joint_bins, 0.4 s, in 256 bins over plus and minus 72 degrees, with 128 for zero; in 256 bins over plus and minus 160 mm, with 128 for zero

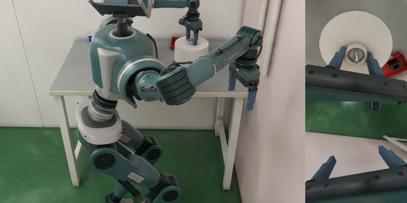R joints 4 119 16 113 124 -95 28, 331 -374 315, 0 0 -100, 0 100 0, 110. L joints 101 65 -100 91 95 -91 40, 475 390 152, 0 0 -100, -24 97 0, 53. Torso joints 294. Base. Camera -213 -1224 977, 23 79 -57, 96 -29 -2

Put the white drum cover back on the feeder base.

128 128 128 128 128 128 128 255 126 128 128 128 127 130 128 99 128 128 128 128
